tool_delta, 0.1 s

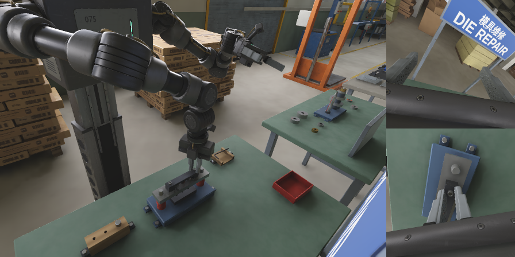R 39 536 553, 0 100 0, 92 0 -40, 16. L 253 185 675, 43 7 -90, -84 -34 -43, 110. Base. Camera 670, 3 55 83, 100 -6 0

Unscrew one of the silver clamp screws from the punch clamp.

R500500500500500569500 L500500500 B500500500
